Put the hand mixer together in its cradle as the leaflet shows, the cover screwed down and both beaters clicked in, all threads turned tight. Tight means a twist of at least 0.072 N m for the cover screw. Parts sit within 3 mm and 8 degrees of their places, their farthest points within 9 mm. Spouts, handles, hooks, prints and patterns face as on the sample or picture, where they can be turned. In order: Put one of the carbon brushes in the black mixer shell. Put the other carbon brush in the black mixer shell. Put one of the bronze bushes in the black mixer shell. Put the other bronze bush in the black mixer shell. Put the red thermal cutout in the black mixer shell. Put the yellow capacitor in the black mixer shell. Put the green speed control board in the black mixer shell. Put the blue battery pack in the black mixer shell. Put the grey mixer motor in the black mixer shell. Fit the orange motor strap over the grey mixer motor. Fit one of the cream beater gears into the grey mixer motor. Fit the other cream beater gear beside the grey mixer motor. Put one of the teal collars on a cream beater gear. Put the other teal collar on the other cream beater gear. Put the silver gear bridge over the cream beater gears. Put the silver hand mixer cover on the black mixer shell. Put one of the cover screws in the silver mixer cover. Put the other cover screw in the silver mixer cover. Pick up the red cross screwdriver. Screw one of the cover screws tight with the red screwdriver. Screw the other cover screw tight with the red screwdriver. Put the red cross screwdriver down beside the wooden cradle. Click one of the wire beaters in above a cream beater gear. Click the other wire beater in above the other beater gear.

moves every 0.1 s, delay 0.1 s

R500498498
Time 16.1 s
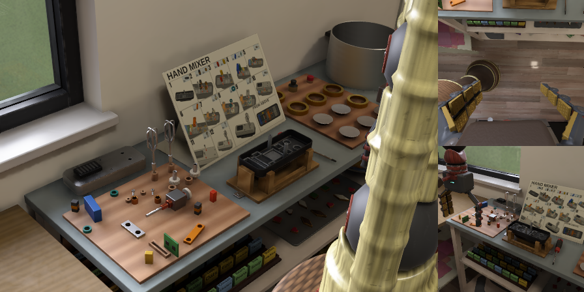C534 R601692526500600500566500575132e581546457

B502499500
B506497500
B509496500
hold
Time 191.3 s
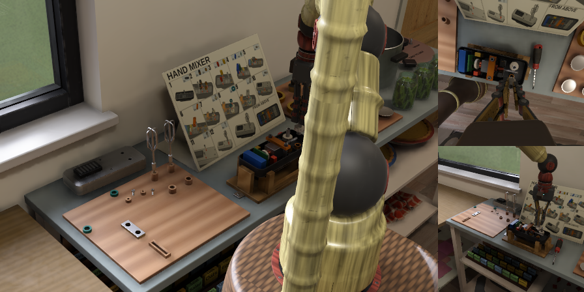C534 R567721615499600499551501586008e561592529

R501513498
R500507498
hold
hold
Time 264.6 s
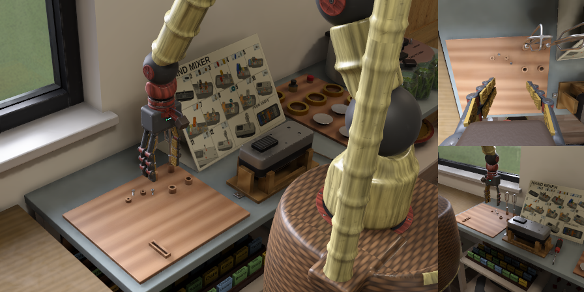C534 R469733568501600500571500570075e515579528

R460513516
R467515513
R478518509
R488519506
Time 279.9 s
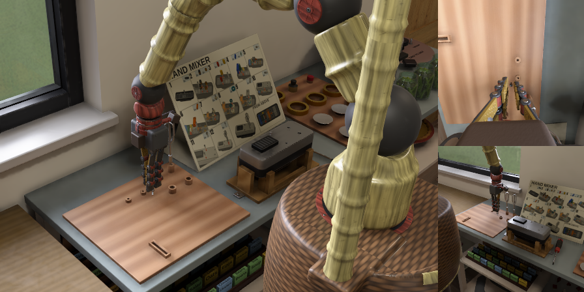C534 R465751574500600500430500571013e509594535

R501509500
R501507500
hold
R502500499
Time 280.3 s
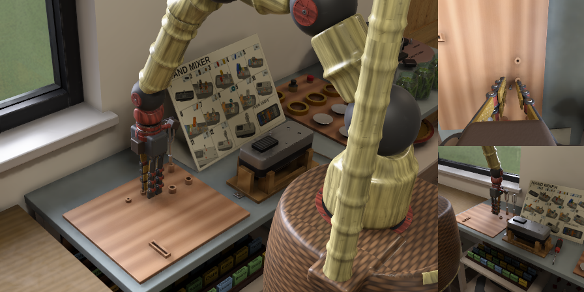C534 R465755574500600500430500571024e509597536

hold
hold
R501498500500500500482
hold
hold
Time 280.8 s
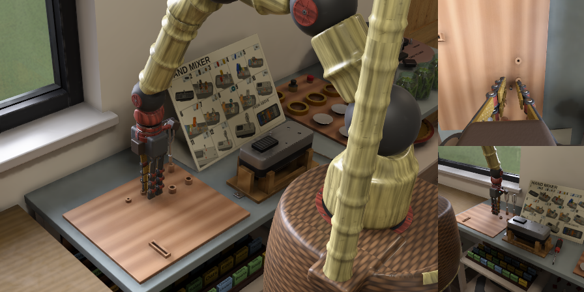C534 R465755574500600500430500571024e509597536

R501498500
hold
hold
hold
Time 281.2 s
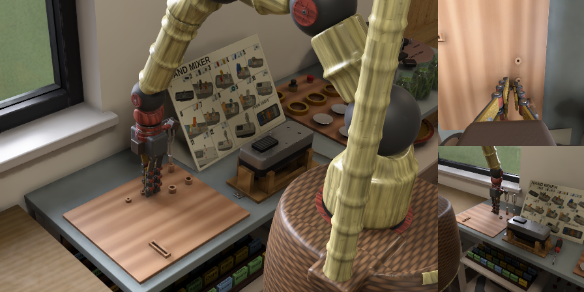C534 R465754574500600500430500571008e509597536

hold
R501498500500500500497
hold
hold
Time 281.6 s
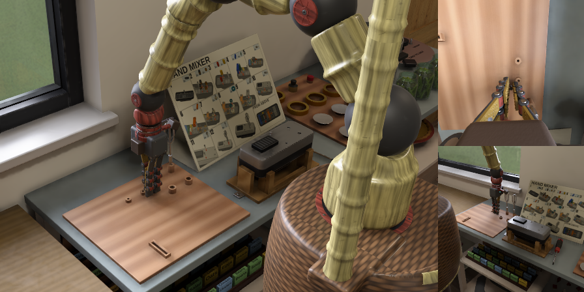C534 R465754574500600500430500571008e508597536

hold
hold
hold
R502491500
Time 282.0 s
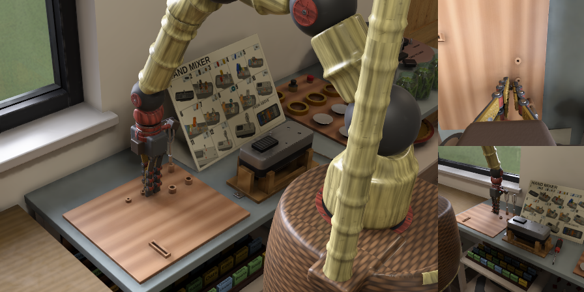C534 R465754574500600500430500571008e508597536

R503483500
R508472502
R516466503
R529466507
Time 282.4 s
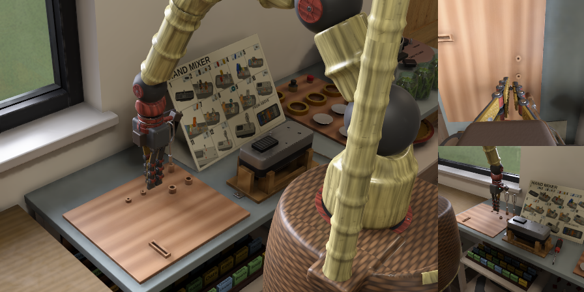C534 R468744575500600500430500571007e513588534

R540471510
R546475512
R546475513
R546476512
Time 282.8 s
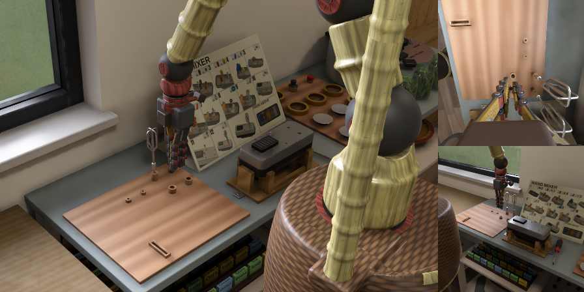C534 R486733580499600500430500571007e526576535

R546477512
R548479512
R549480512
R549482512
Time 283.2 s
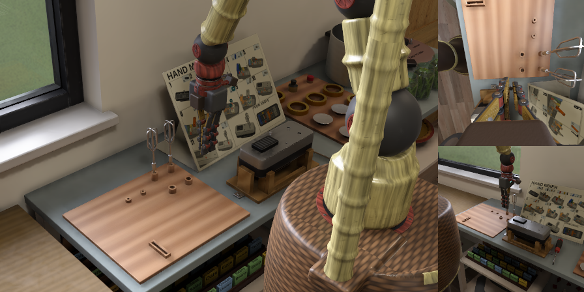C534 R506724585499600500430500571007e539568536

R549484513
R550486513
R550488513
R550490513
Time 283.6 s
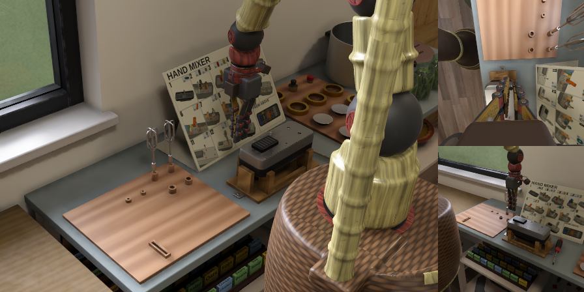C534 R527718592499600500430500571007e552563537

R550492512
R549493511
R546494511
R537499509
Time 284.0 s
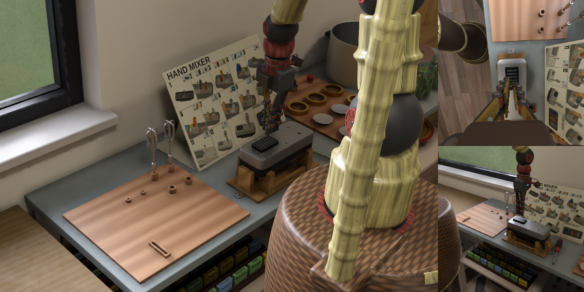C534 R548716597499600499430500571007e563561538

R526506506
R515513503501500499500
R508516502
R504515500
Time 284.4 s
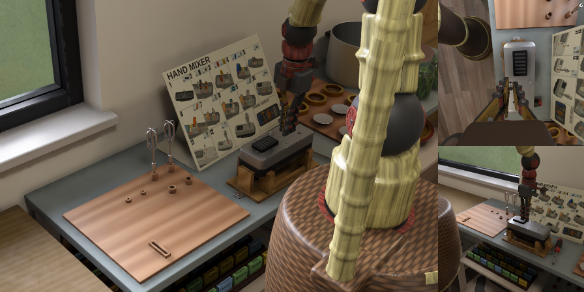C534 R556721600500600500430500571008e567565542

R502512500
R501506498
R500501498
hold
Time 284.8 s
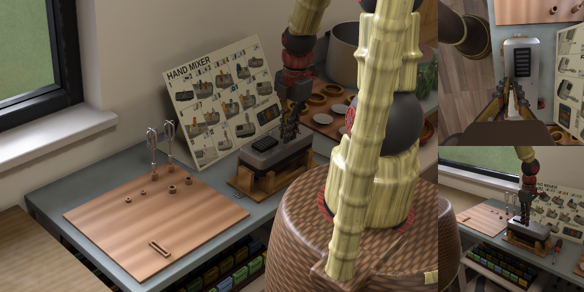C534 R556725600500600500430500571008e567567544

hold
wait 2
R500498498
R499498497
hold
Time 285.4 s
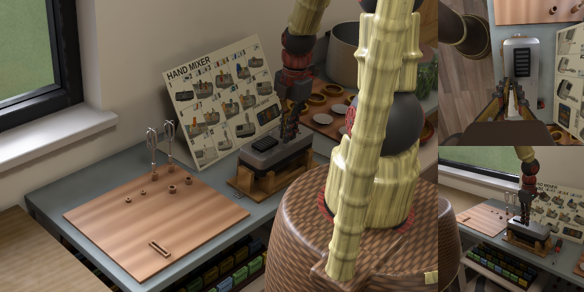C534 R556725600500600500430500571008e566567544

hold
hold
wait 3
R500499499
R499502499
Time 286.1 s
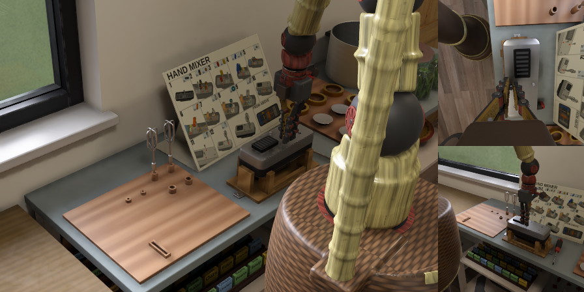C534 R556725600500600500430500571008e566567544

R499504499
R499504499
R500498499
hold
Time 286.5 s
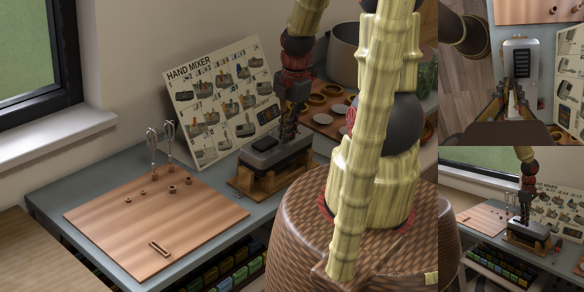C534 R556725600500600500430500571008e566568545

hold
hold
hold
hold
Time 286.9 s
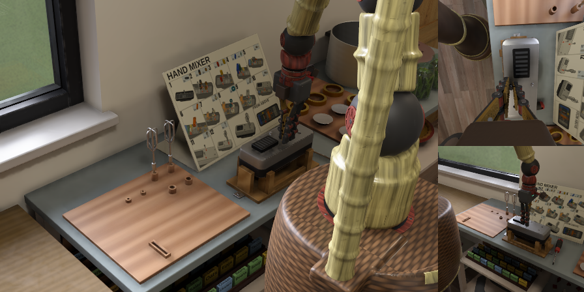C534 R556725600500600500430500571007e566567545

R500499498
hold
hold
R500500498
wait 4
R499500498
hold
hold
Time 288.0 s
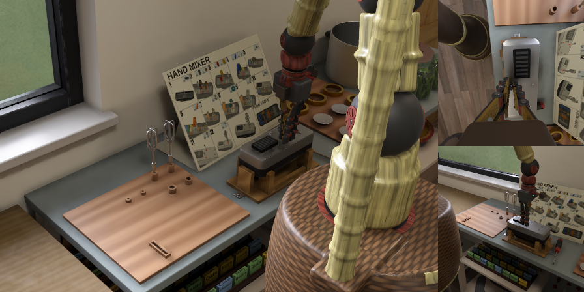C534 R555725600500600500430500571007e566567545

R499500499
R500500499
hold
R501500499
hold
R502500498
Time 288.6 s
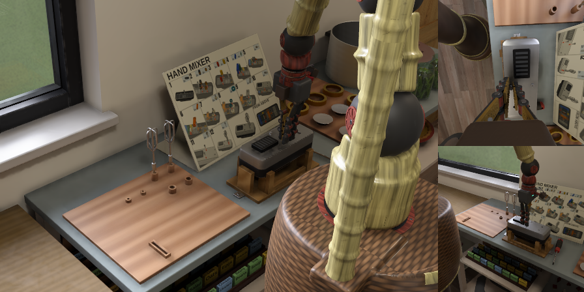C534 R555725600500600500430500571007e566568545

hold
R501500497
R500500497
hold
R499500497
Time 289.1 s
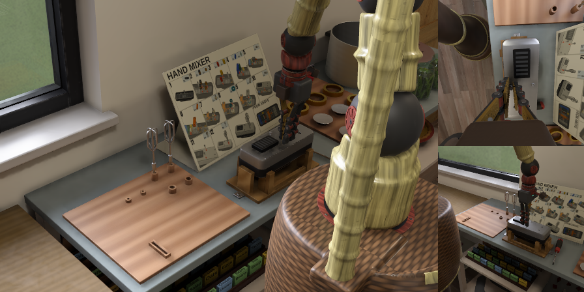C534 R556725600500600501430500571007e566567544

R498500497
R498500498
R499498500
R500497501
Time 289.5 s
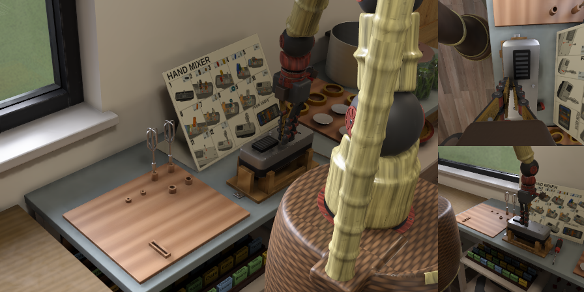C534 R555726600500600500430500571007e566568545

R501498500
R502498500
R502498499
R502498498
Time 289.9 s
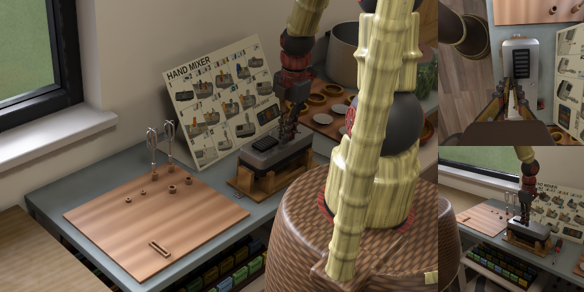C534 R555726600500600500430500571007e566568545

hold
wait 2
R501499499
R500501499
R500502499
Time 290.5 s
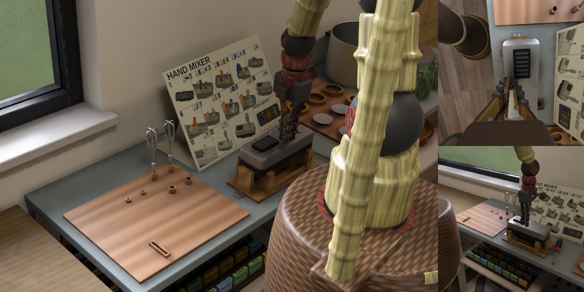C534 R556726600500600500430500571007e566568545

R500503499
R500498499
hold
hold
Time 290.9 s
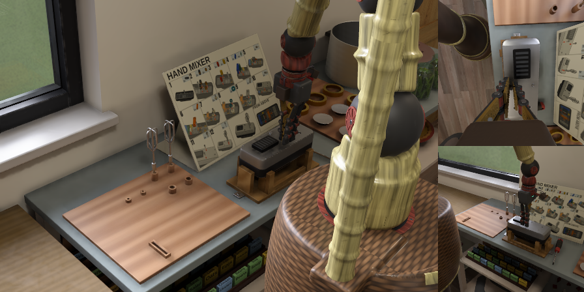C534 R556726600500600500430500571007e566568545

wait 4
R501499498
hold
hold
hold
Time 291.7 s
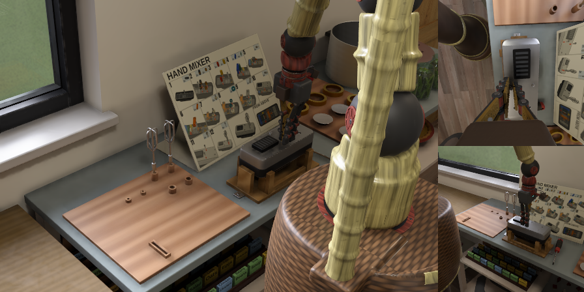C534 R556726600500600500430500571007e566568545

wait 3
R500500498
hold
hold
R499500499
hold
R500500499
R501499500
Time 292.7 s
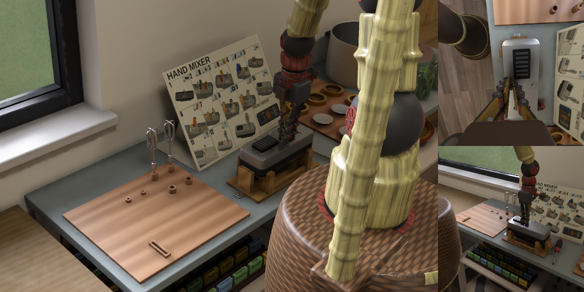C534 R556726600500600500430500571007e566568545

hold
R502499499
hold
R502499498
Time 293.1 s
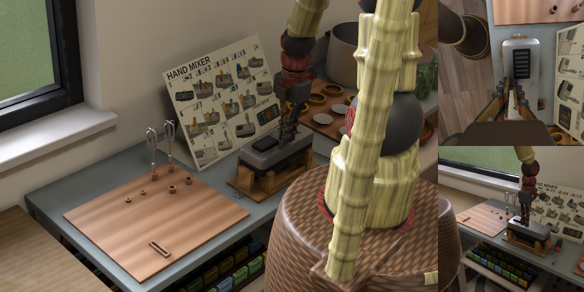C534 R556726600500600500430500571007e566568545

R501499497
hold
R500499497
R499499497
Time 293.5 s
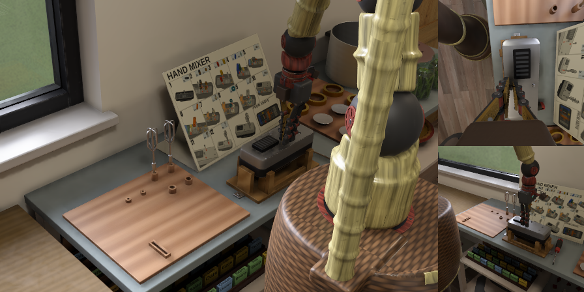C534 R556726600500600500430500571007e566568545

R499499498
R499499499
R499499500
hold
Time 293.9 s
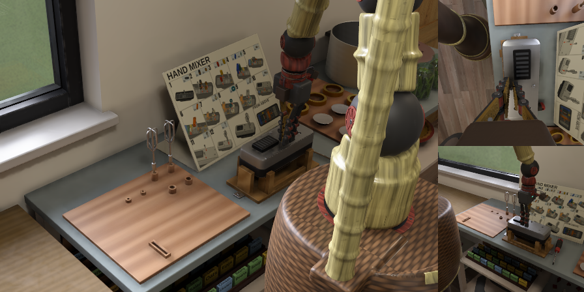C534 R555727600500600500430500571007e566568545

R501498500
hold
R502498500
R502498499
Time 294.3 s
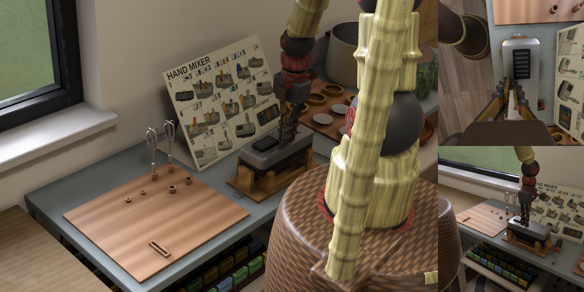C534 R556727600500600500430500571007e566568545

hold
hold
R501499499
R501501499500500500500
R501503499
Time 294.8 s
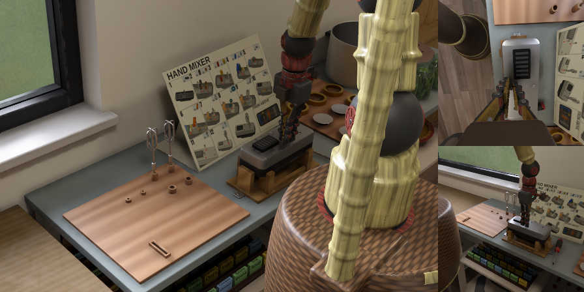C534 R556727600499600500430500571007e566569546

R501504499
hold
R500498499500500500500
R500498499501500500500
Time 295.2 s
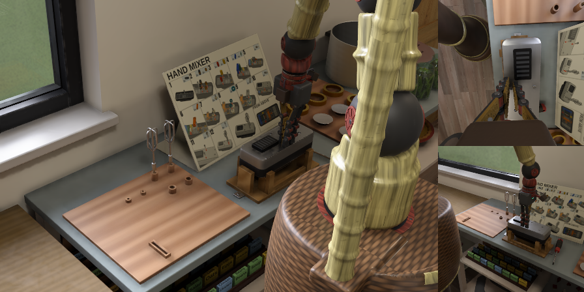C534 R556728600499600499430500571008e566570547

hold
hold
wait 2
R501498499500500500506
R501498500
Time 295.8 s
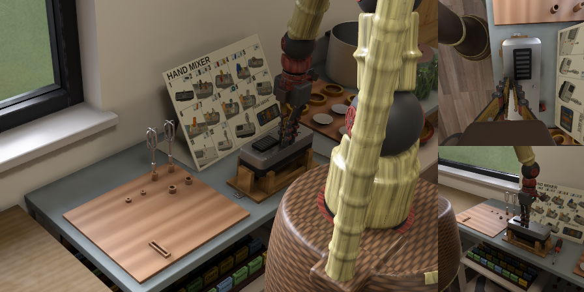C534 R556728600499600499430500571007e566569546

R501498500501500500500
hold
hold
hold
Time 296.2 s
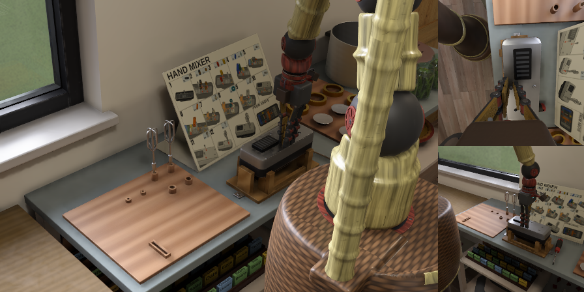C534 R556728600499600500430499571014e566569546

hold
hold
hold
hold
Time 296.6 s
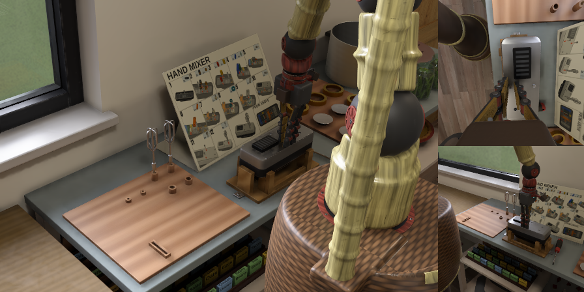C534 R556728600499600500430499571014e566569546

R500498498
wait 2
R500491499500501500534
R501484500500502499500
R503481506500506499500
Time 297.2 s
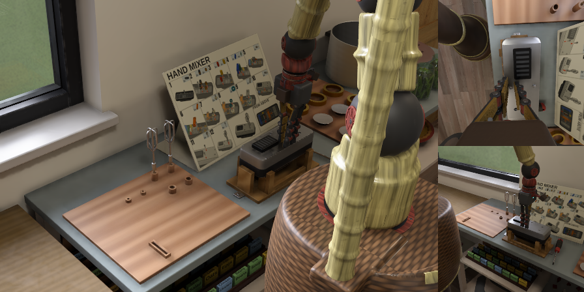C534 R556726601499600500431500572014e566567545

R505484512499511500500
R506489518498515500500
R507496520497517499500
R507500520498517499500
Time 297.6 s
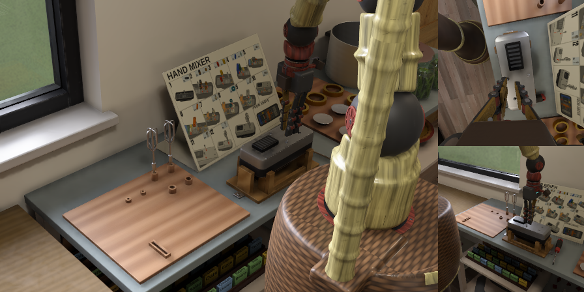C534 R558721607500600498444502583025e568568547

R507499520499517499500
R507499519498518499500
R507499520498518499500
R506501520498517499500
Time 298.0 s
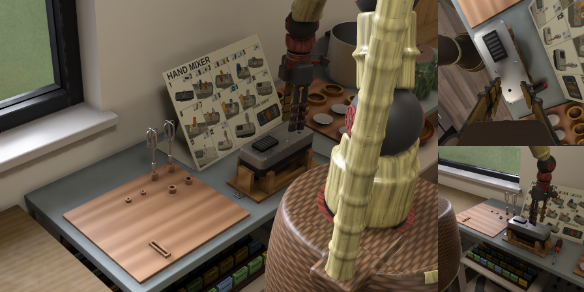C534 R561721616500600494468506595048e569573553

R506501521499517499500
R507501520499517499500
R507501520499517500500
R507501520498518500500
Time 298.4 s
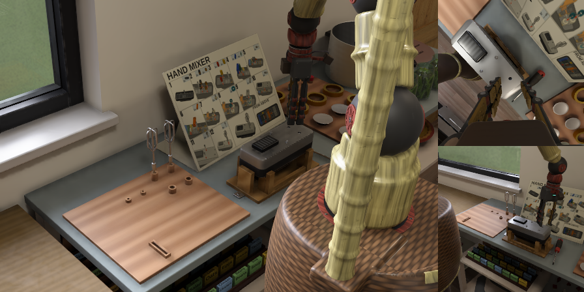C534 R563723626500600491494509599048e571579559

R507502520498518500500
R507503520499517500500
R507504519499517501500
R507504520498517501500
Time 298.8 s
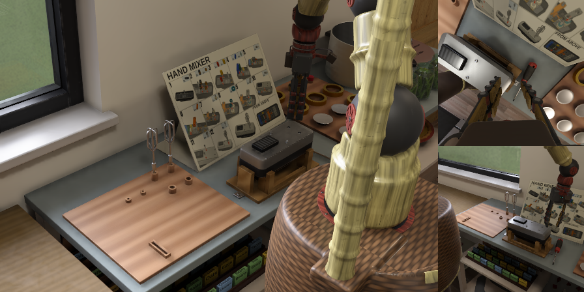C534 R566725635497599488520512597048e574586565

R507506520498517501500
R506510520499517500500
R506514517499516500500
R505517514499512500500
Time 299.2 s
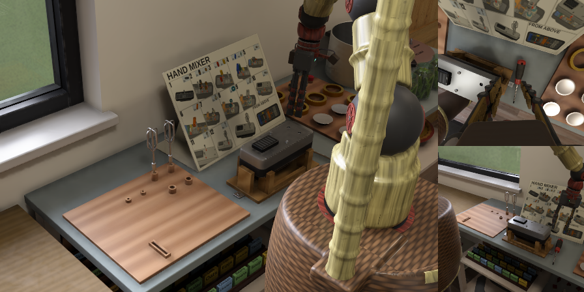C534 R569729644493599486544515589048e577596571

R504520510499509501500
R502522507500506500500
R502523503501504500500
R501520500
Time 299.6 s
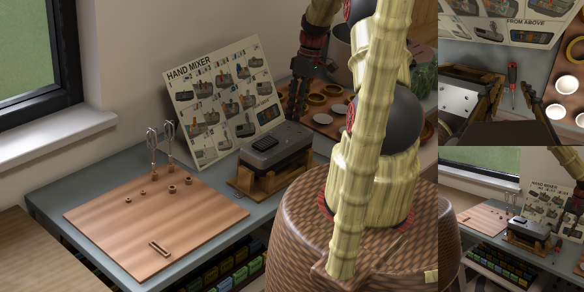C534 R570739649491598485554517582048e578606576

R501514498
R500506498
hold
R500498499
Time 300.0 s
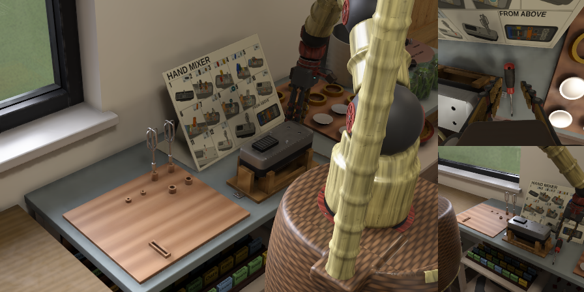C534 R570745649491599486555517582048e578609576

hold
hold
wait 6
R498504497
R497510495
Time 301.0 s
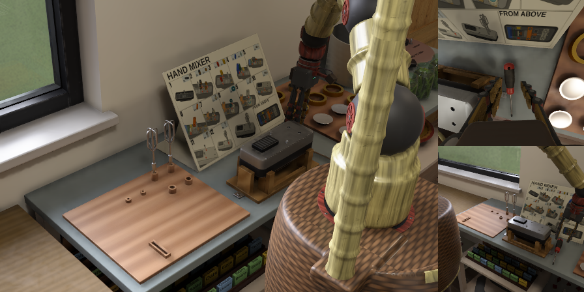C534 R570745649491599486555517582048e578610577

R497514494499500500500
R497514495
R498514495
R499513496
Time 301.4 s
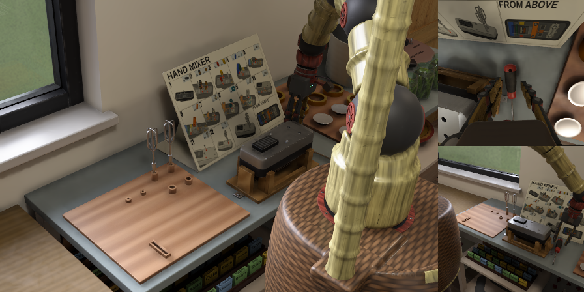C534 R569752647491598485555518582048e577615578

R499512497
R499510497
R499504498
hold
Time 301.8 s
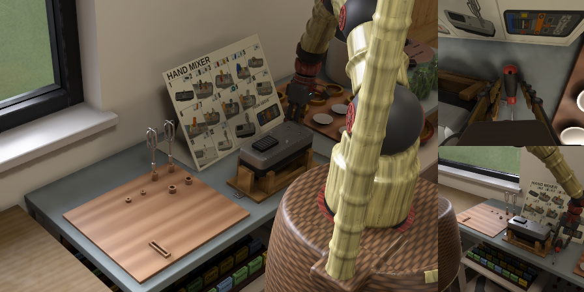C534 R568757647491598485555518582048e577618578

R500498498
hold
R500498498500500500471
hold
R500498499
hold
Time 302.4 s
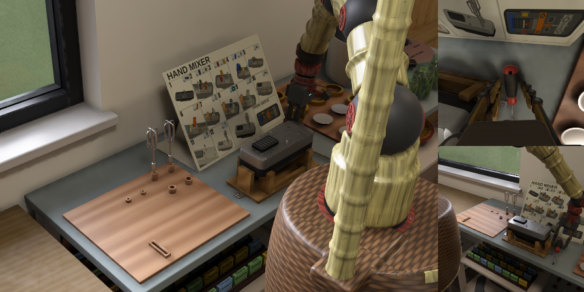C534 R568757647491598485555518582045e577618578

hold
hold
hold
hold
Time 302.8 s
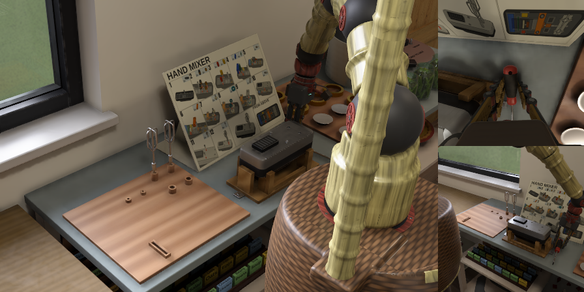C534 R568757647491598485555517582031e577618578

hold
hold
hold
hold
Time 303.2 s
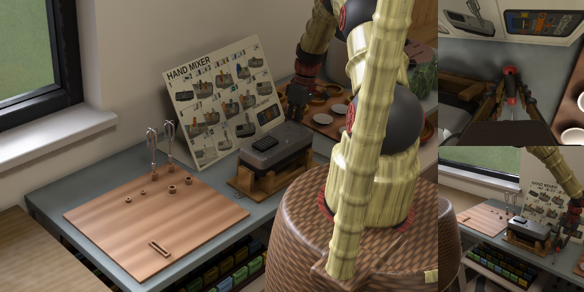C534 R568757647491598485555517582031e577618578

R500490498
R500481498501500501500
R500468498502499502500
R501460494502498504500
